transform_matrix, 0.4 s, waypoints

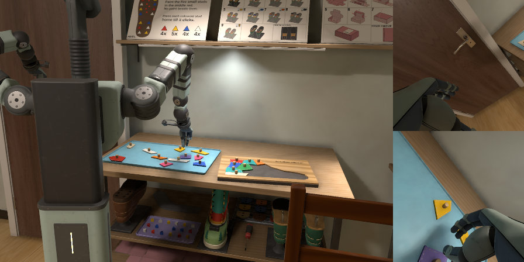R 509 -348 843, -3 0 -100, 96 -28 -3, 21, tips 12 22 104, 20 56 105, 6 56 105, -9 34 55. L 441 299 1116, 0 0 -100, -100 0 0, 81, tips 13 10 103, 18 -89 104, 3 -89 105, -11 -90 102. Base. Camera -1144 -366 1364, 96 -2 -26, -2 -100 2
right matrix: 0.284 0.958 -0.034 0.509 0.959 -0.284 -0.001 -0.348 -0.010 -0.032 -0.999 0.843; gripper: 0.021; thumb: 0.012 0.022 0.104; index: 0.020 0.056 0.105; middle: 0.006 0.056 0.105; ring: -0.009 0.034 0.055
left matrix: 0.000 -1.000 -0.002 0.441 -1.000 0.000 0.002 0.299 -0.002 0.002 -1.000 1.116; gripper: 0.081; thumb: 0.013 0.010 0.103; index: 0.018 -0.089 0.104; middle: 0.003 -0.089 0.105; ring: -0.011 -0.090 0.102
base: 0.000 0.000 0.000

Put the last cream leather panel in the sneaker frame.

right matrix: -0.248 0.968 -0.022 0.560 0.969 0.249 0.001 -0.241 0.006 -0.021 -1.000 0.844; gripper: 0.022
left matrix: 0.000 -1.000 -0.002 0.440 -1.000 0.000 0.002 0.299 -0.002 0.002 -1.000 1.116
